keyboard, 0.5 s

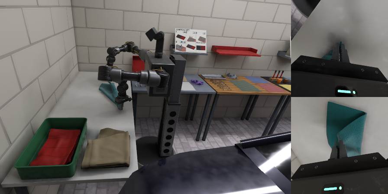R -366 707 1748, -19 98 -9, 89 21 40, 3. L -156 795 1274, -7 100 6, -71 -1 -70, 4. Base. Camera 1626, 3 46 89, 100 -7 0

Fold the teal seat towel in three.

R> a58 r21 s40 i2 q7 j3 x3 L> x1
